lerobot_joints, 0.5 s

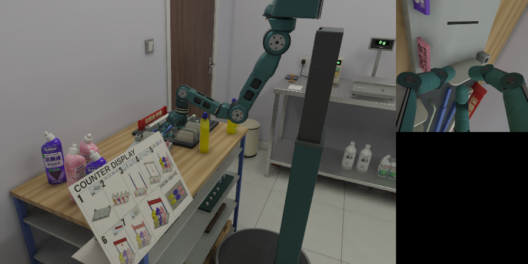R joints -13 16 98 7 -108 22, 559 104 111, 68 2 -73, 72 -17 67, 21, tips 0 -19 152, 16 9 153, -16 9 153. Torso joints 788. Base. Camera -140 1268 718, 37 -84 -41, -91 -41 2
{"j1.pos": -13.2, "j2.pos": 16.1, "j3.pos": 97.5, "j4.pos": 6.6, "j5.pos": -108.5, "j6.pos": 22.3, "grip.pos": 14, "thumb_x.pos": 0.0, "thumb_y.pos": -19.2, "thumb_z.pos": 152.5, "index_x.pos": 16.4, "index_y.pos": 9.5, "index_z.pos": 152.8, "middle_x.pos": -16.2, "middle_y.pos": 9.4, "middle_z.pos": 152.5, "t1.pos": 787.9, "forward.pos": 0.0, "left.pos": 0.0, "turn_left.pos": 0.0}

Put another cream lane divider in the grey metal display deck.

{"j1.pos": -8.9, "j2.pos": 13.4, "j3.pos": 103.9, "j4.pos": 15.0, "j5.pos": -108.7, "j6.pos": 42.7, "grip.pos": 15, "thumb_x.pos": 0.0, "thumb_y.pos": -19.3, "thumb_z.pos": 152.9, "index_x.pos": 16.4, "index_y.pos": 9.3, "index_z.pos": 152.9, "middle_x.pos": -16.1, "middle_y.pos": 9.4, "middle_z.pos": 152.6, "t1.pos": 787.9, "forward.pos": -0.1, "left.pos": 0.0, "turn_left.pos": 0.0}
